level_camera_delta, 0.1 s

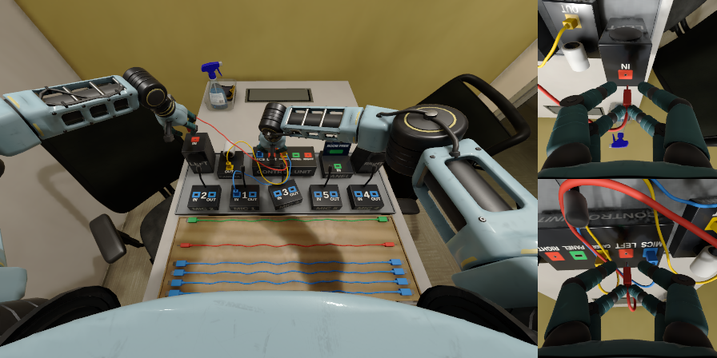R 12 527 480, -1 91 42, -100 -2 2, 26, tips 19 -21 131, 19 21 131, -19 9 129, -19 -8 129. L -286 456 499, -2 91 41, -100 0 -5, 26, tips 19 21 131, 19 -21 131, -19 -9 130, -19 8 130. Base. Head 0 57. Camera 685, 0 84 54, 100 0 0

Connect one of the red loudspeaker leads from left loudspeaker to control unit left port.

R500503501500500500500i500500500m500477486r500523486 L500501500500500500501t500500500i500500500m500524486r500476486 B500500500
